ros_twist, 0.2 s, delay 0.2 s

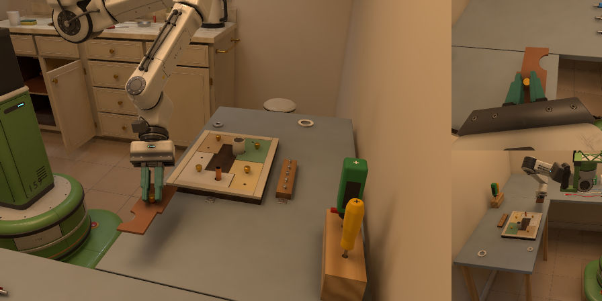R 683 -334 102, 24 -70 -67, -95 -32 0, 17. Base. Camera 1011 -892 560, -24 84 -48, 96 27 0

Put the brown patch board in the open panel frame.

twist: {linear: {x: 0.046, y: 0.130, z: 0.001}, angular: {x: 0.01, y: 0.01, z: 1.28}}
gripper: {position: 0.000}
cmd_vel: {linear: {x: 0.000, y: 0.000}, angular: {z: 0.00}}
